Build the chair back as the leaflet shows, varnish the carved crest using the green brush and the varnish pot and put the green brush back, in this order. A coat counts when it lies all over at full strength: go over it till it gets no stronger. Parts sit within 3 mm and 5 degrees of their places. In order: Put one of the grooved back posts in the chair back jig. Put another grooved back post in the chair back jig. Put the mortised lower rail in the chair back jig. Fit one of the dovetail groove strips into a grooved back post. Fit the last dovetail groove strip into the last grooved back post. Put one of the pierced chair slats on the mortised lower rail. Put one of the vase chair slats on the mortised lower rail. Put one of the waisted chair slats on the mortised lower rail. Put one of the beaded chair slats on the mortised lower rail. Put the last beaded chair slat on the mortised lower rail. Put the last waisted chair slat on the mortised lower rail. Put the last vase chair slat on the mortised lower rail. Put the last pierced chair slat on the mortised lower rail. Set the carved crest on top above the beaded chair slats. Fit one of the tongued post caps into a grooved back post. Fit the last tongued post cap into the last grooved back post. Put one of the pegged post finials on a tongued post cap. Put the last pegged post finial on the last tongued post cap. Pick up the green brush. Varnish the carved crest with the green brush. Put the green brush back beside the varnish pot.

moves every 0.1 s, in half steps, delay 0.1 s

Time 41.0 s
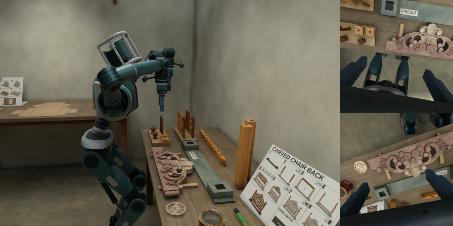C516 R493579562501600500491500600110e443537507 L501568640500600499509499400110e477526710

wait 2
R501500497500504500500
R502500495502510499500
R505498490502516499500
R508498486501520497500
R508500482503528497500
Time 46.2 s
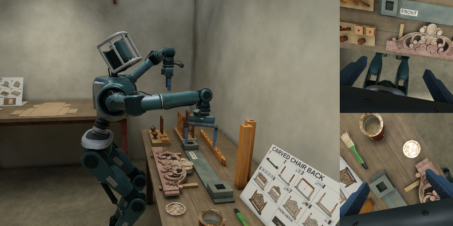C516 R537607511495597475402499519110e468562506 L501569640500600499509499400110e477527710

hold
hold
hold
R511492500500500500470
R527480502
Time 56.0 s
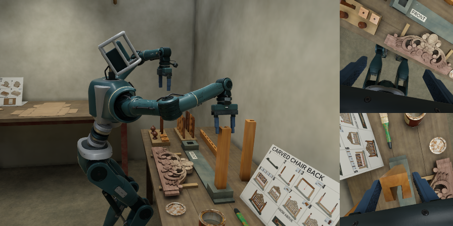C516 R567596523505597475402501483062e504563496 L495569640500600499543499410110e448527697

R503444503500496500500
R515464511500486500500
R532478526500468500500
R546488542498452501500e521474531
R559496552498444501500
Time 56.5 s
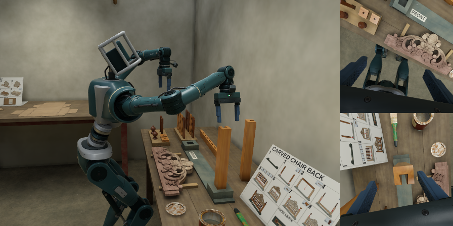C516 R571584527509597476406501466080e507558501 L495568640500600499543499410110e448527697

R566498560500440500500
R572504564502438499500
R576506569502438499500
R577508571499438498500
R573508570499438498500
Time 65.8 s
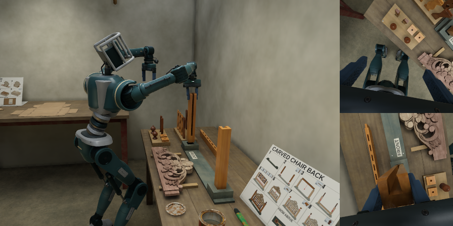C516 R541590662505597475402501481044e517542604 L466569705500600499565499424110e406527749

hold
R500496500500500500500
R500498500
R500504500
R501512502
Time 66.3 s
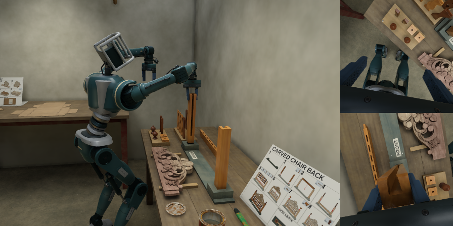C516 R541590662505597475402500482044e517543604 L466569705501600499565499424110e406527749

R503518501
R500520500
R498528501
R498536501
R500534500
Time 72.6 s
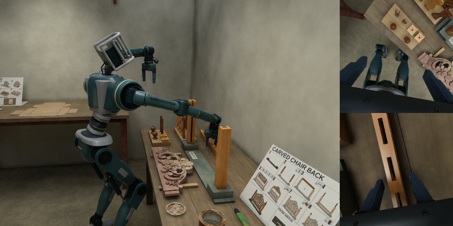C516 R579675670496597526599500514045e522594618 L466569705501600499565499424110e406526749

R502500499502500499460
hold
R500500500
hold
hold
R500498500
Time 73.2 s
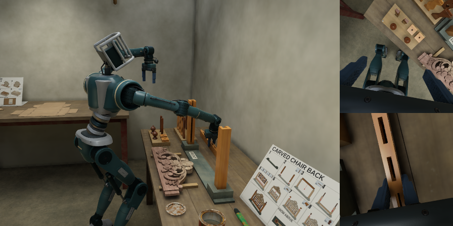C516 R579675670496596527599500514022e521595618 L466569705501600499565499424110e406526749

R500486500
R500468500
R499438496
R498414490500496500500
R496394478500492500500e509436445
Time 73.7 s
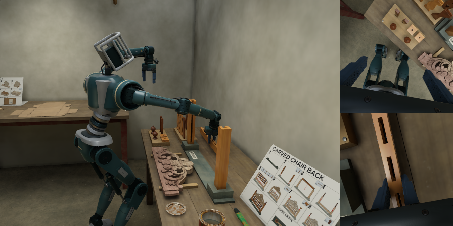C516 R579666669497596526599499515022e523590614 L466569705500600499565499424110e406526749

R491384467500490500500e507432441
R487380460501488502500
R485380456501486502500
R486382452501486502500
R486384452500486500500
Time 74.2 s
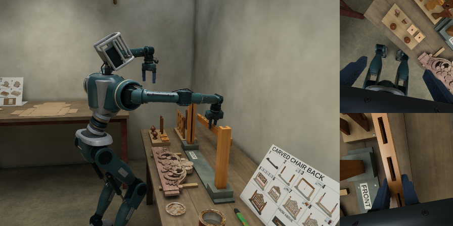C516 R576635659494596525597500526022e523574598 L466569705500600499565499424110e406526749

R483382451500486500500
R481384452501488502500
R481384452501488502500
R479384450500486500500e485460474
R480394454500488500500
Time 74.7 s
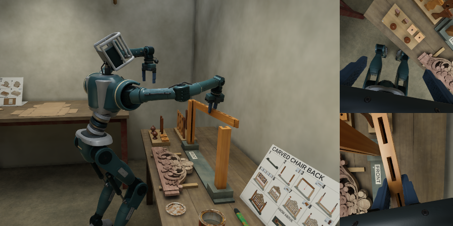C516 R571604646491597524593499538022e519564586 L466569705500600499565499424110e406526749

R482404460501492502500
R487430473
R492454484
R497478493
R499492498
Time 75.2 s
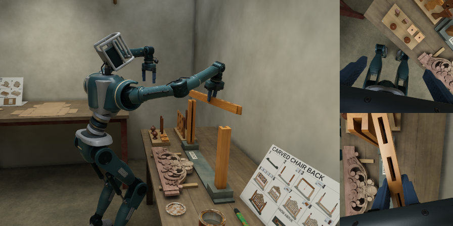C516 R567585638489596524591500542022e517558582 L466569705501600499565499424110e406527749

hold
hold
B499500495
B497501482
B494503464
B492505449
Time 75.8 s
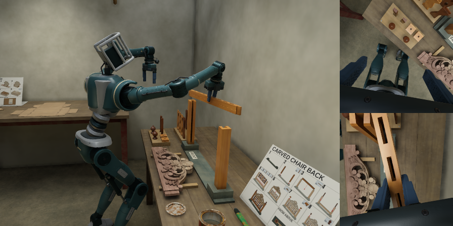C516 R566585631490596524592500539022e515557580 L468569703500600499562499422110e408527748

B491505441
B491505441
B493505449
B495504464
B498502482
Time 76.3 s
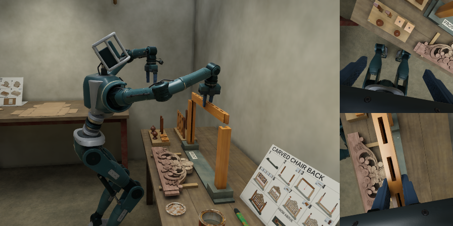C516 R555585597495596526598500519022e494558557 L472568687500600499545499411110e423527744

hold
hold
hold
hold
R499494498
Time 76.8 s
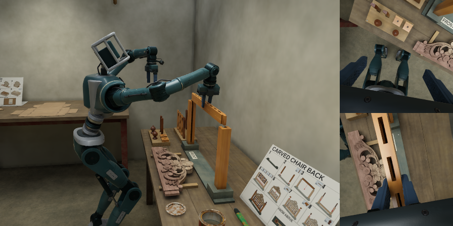C516 R554585595495596526598500518022e491557555 L473569686500600499544499410110e425527743

R499494496
hold
R497500499
hold
R500500500
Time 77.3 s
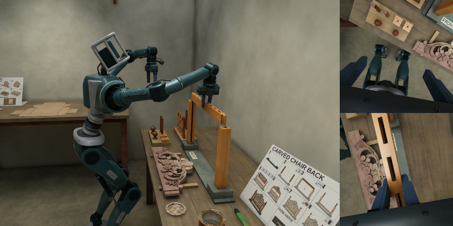C516 R553585595495596526598500518022e490557554 L473569686500600499543499410110e425527743

hold
hold
R500504500
R501510502
R503514501
R500516500
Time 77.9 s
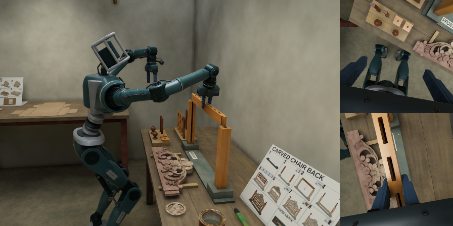C516 R554586595495596526598500518022e490558554 L473569686500600499543499410110e425527743

R500514500
R500510500
R500504500499500498500
hold
hold
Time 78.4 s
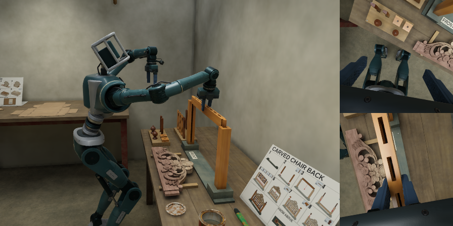C516 R554590595496596526598499518022e490560553 L473569686500600499543499410110e425527743

hold
hold
R500514500
R500534500
R500562500
R499582498
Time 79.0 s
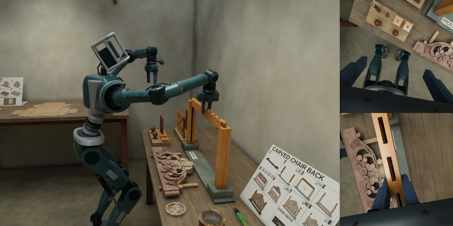C516 R554595595496596526598499518022e490561552 L473569686500600499543499410110e425527743

R499594498
R500598500
R498596501
R498596501e501520497
R499598498e502520499
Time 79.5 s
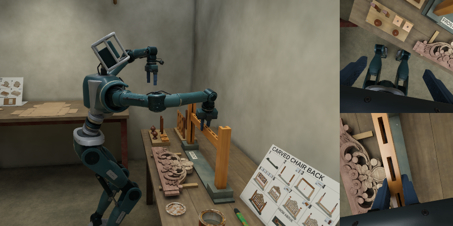C516 R554621595496597526598499518022e488569549 L473569686500600499543499410110e425527743

R500596500e506522504
R499598498e507522508
R500596500
R500588500
R499578498
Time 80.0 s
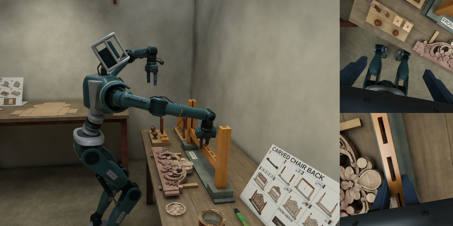C516 R554649595496596526598499518022e490575550 L473569686500600499543499410110e425527743

R500556500
R500532500
R500510500
R499502498
hold
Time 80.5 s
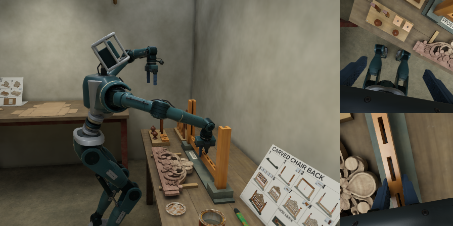C516 R554659595496596526598499518022e492580553 L473568686500600499543499410110e425527743

hold
R499504498498500501518
hold
hold
hold
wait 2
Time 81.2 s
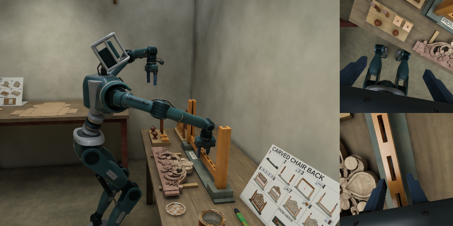C516 R554660595496597526598500518040e492580553 L473569686500600499543499410110e425527743

R500492500 L498498507
R500476500 L495496519
R500458500 L486492542
R501442502 L479486566
R495444508500502500504 L472480588e447510557
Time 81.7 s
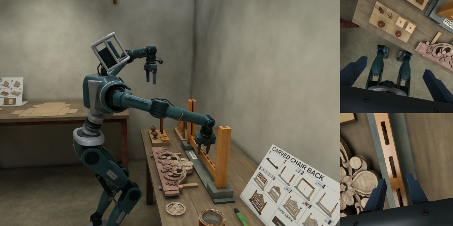C516 R554653595496597526598500518040e491578552 L471567693500600499543499410110e423527747

R485460517500506500500 L467478603e437512559
R469472536500516500500 L464476611e433520558
R449478561500530500500 L465476613e429516549
R433480582500538500500 L464474611e421504535
R425482594501542502500 L463474613e418496526
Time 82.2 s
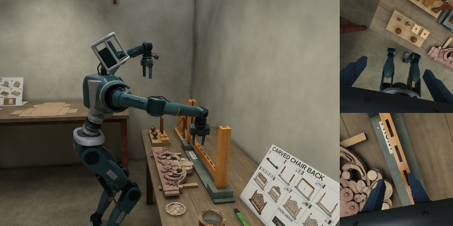C516 R545644605500597526600499502044e487575547 L461561721501600499543499410110e406532762

R425484600501544502500 L465474613e423496517
R426486602500542500500 L466476612e429494511
R427486604500540500500 L466476610e442504512
R429484605503538501500 L464474611e456512513
R434484607503536501500 L467478607e460502503
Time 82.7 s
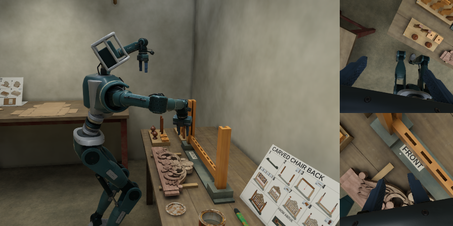C516 R525639632510597524593499464044e490572550 L451555751501600498543498410110e386532767

R440486609501536502500 L471480597e464486490
R444486610500538500500 L476482576e474482489
R447486613500538500500 L484486551e486486491
R451486616501538502500e540480630 L492492529e493492494
R455486616501538502500e527482642 L498496511
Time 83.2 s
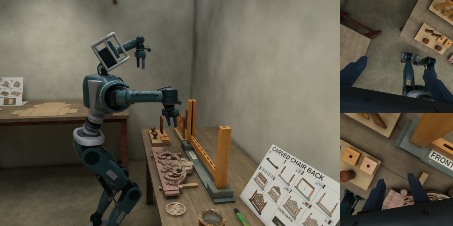C516 R509635663517597519576499435044e503567575 L444550772501600498543498410110e378530766

R460488617500538500500e515490642
R462490618502540499500e500494644
R464492622502542499500
R464494623500546500500
R466500616500546500500
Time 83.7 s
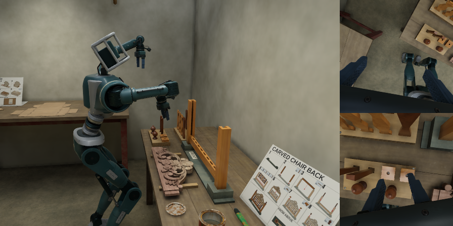C516 R498633695523597511546500411044e505565614 L444550773501600499543499410110e377530766

R470506604502542499500
R477512580502532499500
R485518551502520499500
R494516524502510499500
hold
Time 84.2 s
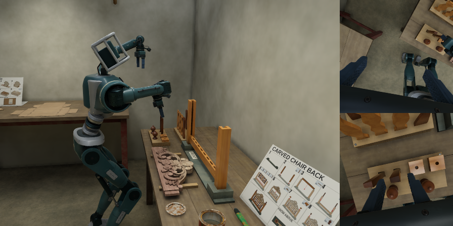C516 R491635717525597504517500402044e495569642 L444550773501600499543499410110e377530766

hold
hold
R505512502
R505528502
R503536501
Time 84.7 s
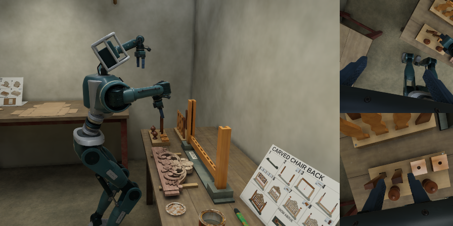C516 R492638718525597505517500401044e494570643 L444550773501600499543499410110e377530766

R501532502502500499460
R500518500502500499460
R500506500500500500460
hold
R500500500
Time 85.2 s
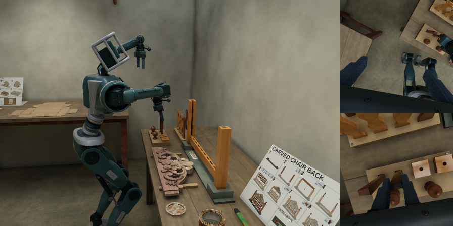C516 R492643718526597505517501401022e494573644 L444550773501600499543499410110e377530766

hold
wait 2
R500498500
R500486500
R500470500
R501458497
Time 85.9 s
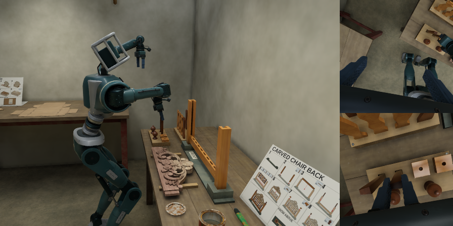C516 R492641718525597505517501401021e494573643 L444550773501600499543499410110e377530766

R505450492
R516444470500498500500
R530438445500494500500
R543436423500492500500
R549436412498492501500
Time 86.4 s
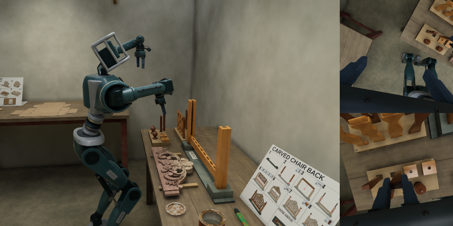C516 R497626709526596506520501402021e498565636 L444550773501600499543499410110e377530766

R552438407498492501500e525460400
R553438404498494501500
R553440404498494501500
R554440406498492501500
R555440405500494500500
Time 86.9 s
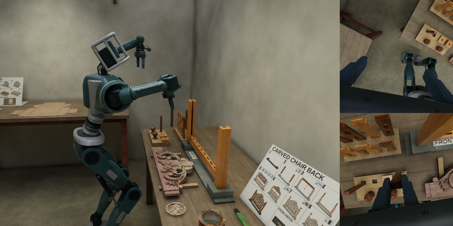C516 R511609684525596508527501404021e505556608 L444550773501600499543499410110e377530766

R555440405500494500500
R556442407498494501500 L500500500
R556442407498494501500
R559442408500494500500
R559442408499494498500
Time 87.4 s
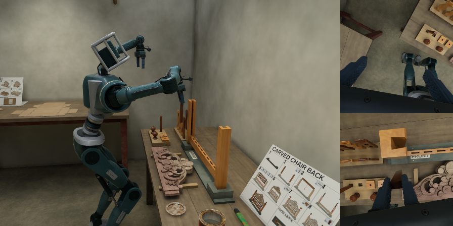C516 R526593658524597509533501405021e502553582 L444550773501600499543499410110e377530766

R561442408499494498500e476492443
R561442410500494500500e477492451
R563442409498494501500e481494462
R563442409498494501500
R563442409499496498500
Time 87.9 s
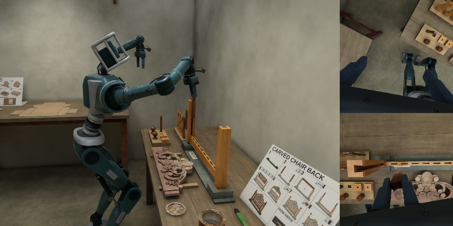C516 R543577633524597511538501408021e497552567 L444550773501600499543499410110e377530766

R563444409499496498500
R563444409499496498500
R564444411499496498500
R560446417
R553454428497498499500
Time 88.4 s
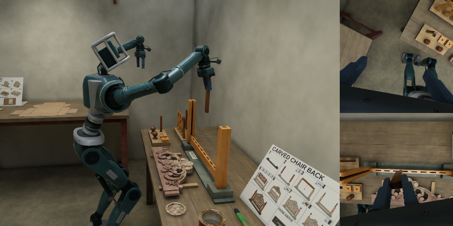C516 R560562608523596512542501409021e495549565 L444550773501600499543499410110e377530766

R538466449
R524480469
R512490487
hold
R500500500500500500500
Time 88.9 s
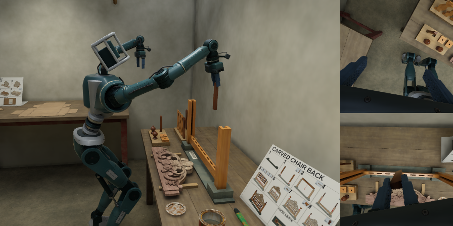C516 R568555598524597511543500410021e495544572 L444550773501600499543499410110e377530766

hold
hold
R501500502 B501496496
B502490488
B504482478
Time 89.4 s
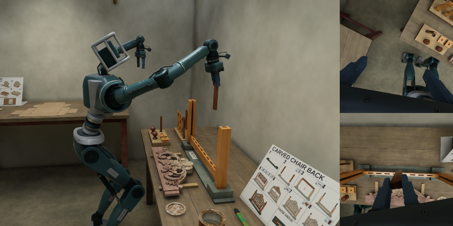C516 R568555596524597511542500409021e495544571 L445550772501600499543499410110e378530766

B505476471
B506471466
B507468462
B507467460
B506467460
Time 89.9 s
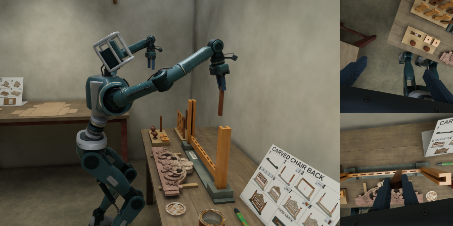C516 R569555563525597508530500405021e495544549 L469550752501600499531499405110e400530756

B506470463
B505474469
B504480475
B503486483
B502493492
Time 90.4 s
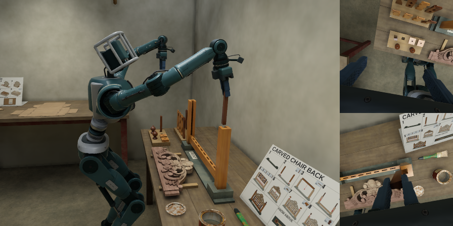C516 R567556530526597506519501402021e490544524 L490550730500600499519499402110e423530741

hold
hold
hold
hold
hold
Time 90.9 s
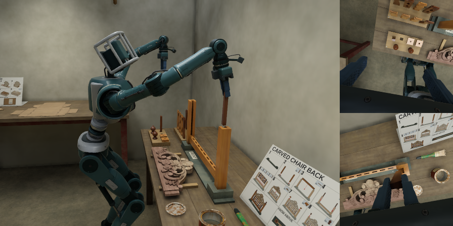C516 R566555529526597505518500402021e490544522 L491550729500600499519499402110e425530739

hold
R499496496
R499496492
R500500494
hold
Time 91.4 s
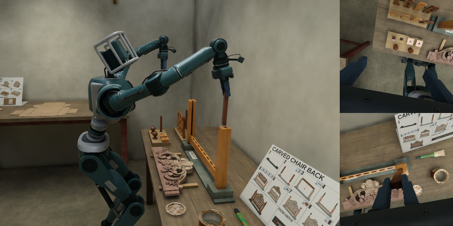C516 R566555527526597505518501402021e490543522 L491550729500600499519499402110e425530739

R501502497
hold
hold
hold
R501506504
R504510505
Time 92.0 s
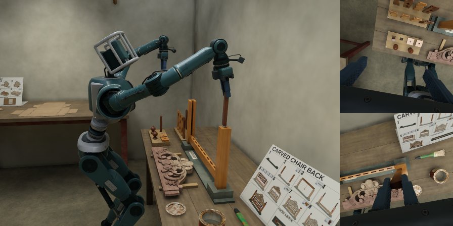C516 R566555527526597505518501402021e490544522 L491550729500600499519499402110e425530739

R503516503
R501518502
R500518500
R500514500
hold
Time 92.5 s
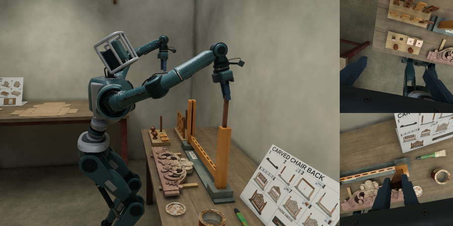C516 R567559528526597505518500402021e489546520 L491550729500600499519499402110e425530739

R500502500
hold
hold
R500512500
R500526500
R500548500
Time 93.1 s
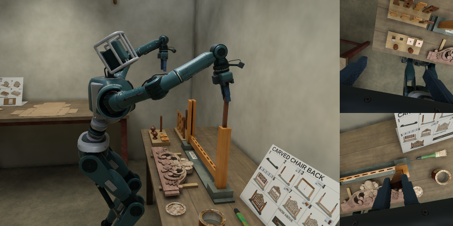C516 R567561528526597505518500402021e489547518 L491550729500600499519499402110e425530739

R500568500
R500582500
R500584500
R500576500
R500562500
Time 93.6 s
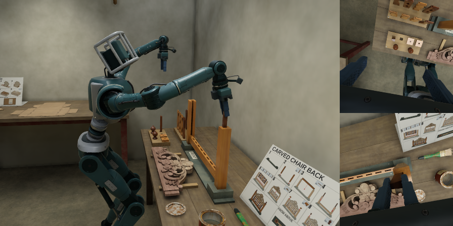C516 R567580528526597505518500402021e486557511 L491550729500600499519499402110e425530739

R500542500
R500524500
R500512500
hold
hold
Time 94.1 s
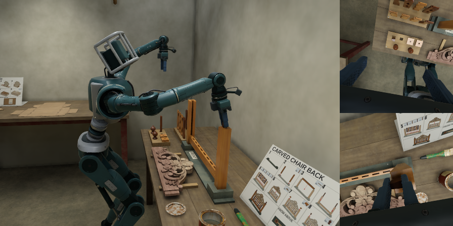C516 R567590528526597505518500402021e484561508 L491550729500600499519499402110e425530739

hold
R500498500500500500517
hold
hold
hold
hold
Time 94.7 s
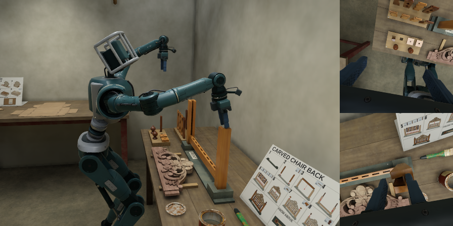C516 R567590528526597505518500402038e484561508 L491550729500600499519499402110e425530739

hold
R500494500500500500512
R500480500
R497472510499502498500
R492474524498502494500
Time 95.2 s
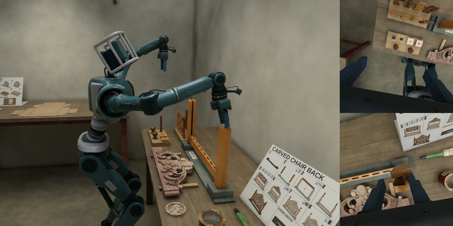C516 R567588528526597505518500402048e484561508 L491550729500600499519499402110e425530739

R487490544494504490500
R481510561492506484500
R479540566490506480500
R478572558489506477500e476520477
R480596538489508478500
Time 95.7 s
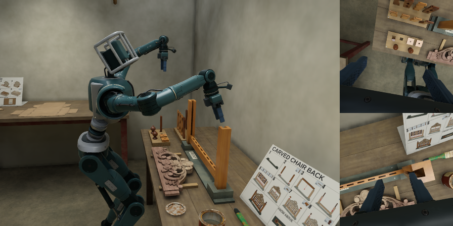C516 R563588540537593498513492401050e482562506 L491550729500600499519499402110e425530739

R486612518490506480500
R491620504491506482500
R495622493491506482500
R501622487492506484500
R509618484492504484500e503528501
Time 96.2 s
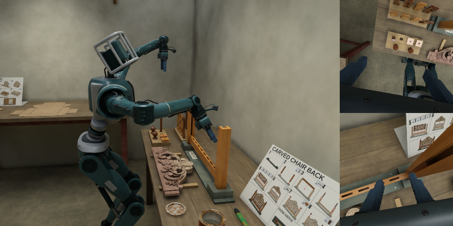C516 R560619545554583485504480402050e477571501 L491550729500600499519499402110e425530739

R517606483493502488500
R524580484496502491500
R525554486
R518532486
R515518488
